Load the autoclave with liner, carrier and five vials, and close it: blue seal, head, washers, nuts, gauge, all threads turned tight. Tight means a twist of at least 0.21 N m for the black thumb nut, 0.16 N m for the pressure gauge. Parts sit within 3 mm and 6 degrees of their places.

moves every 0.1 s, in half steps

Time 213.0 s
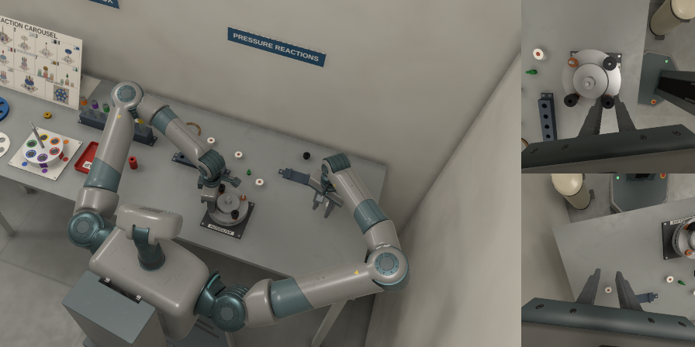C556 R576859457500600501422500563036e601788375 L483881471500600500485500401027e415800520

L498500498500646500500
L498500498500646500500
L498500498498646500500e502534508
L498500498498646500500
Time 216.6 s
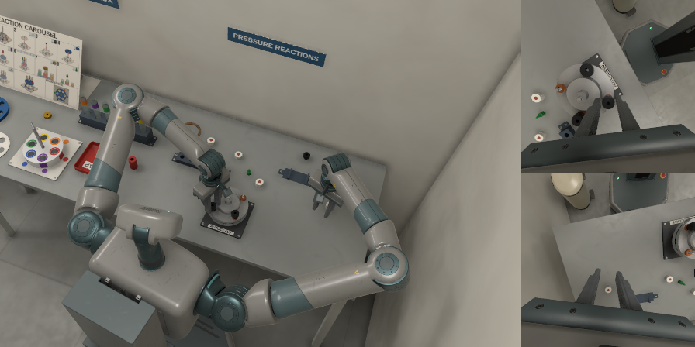C556 R576859457500600501422500563036e601788375 L484881471500600500440500420036e415803521

L498498498500356500500
L498498498500356500500e502466489
L496498499500356500500
L496498499500356500500
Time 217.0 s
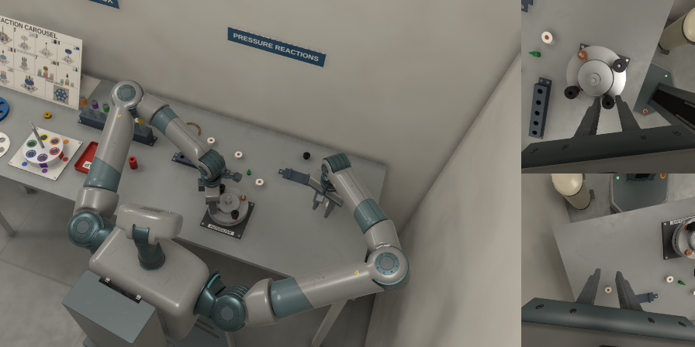C556 R576859457500600501422500563036e601788375 L484881471500600500520500402036e415798519

L498498498500356500500
L498500500500356500500e503466487
L498498500500356500500
L498498498500354500500
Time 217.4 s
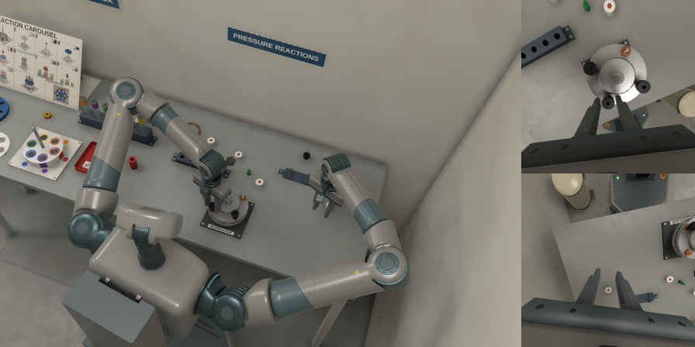C556 R576859457500600501422500563036e601788375 L484881471500600500586500449036e416792517

L498498498500354500500
L498498498500356500500e504462481
L498498500500356500500
L498498498500372498500
